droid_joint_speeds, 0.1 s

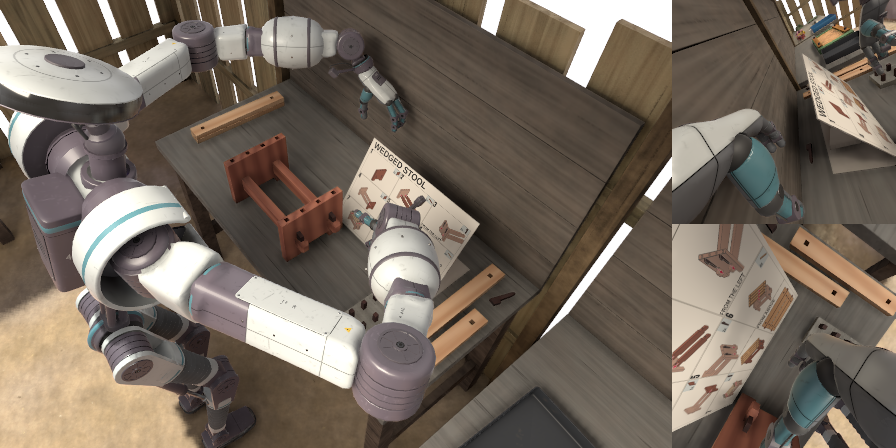R joints 113 69 -118 118 99 -54 133, 559 -228 183, 3 85 -52, -1 -52 -85, 86, tips 21 -14 152, 21 130 152, 8 55 93. L joints 97 31 -85 69 107 -55 -40, 854 63 247, 2 -4 -100, -34 94 -4, 92, tips 21 -2 153, 30 -114 155, 6 -115 155. Torso joints 531. Base. Camera -19 -834 1323, 37 48 -79, 79 -62 0

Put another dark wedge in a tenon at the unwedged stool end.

[0.04, 0.03, 0.02, 0.03, 0.00, -0.02, 0.00, 0.28, 0.000, 0.000, 0.000, 0.000, 0.000, 0.000, 0.000, 0.000, 0.000, -0.22, -0.16, 0.02, -0.13, -0.01, 0.12, -0.67, 0.22, 0.000, 0.000, 0.000, 0.000, 0.000, 0.000, 0.000, 0.000, 0.000, -0.011, 0.000, 0.000, 0.00]
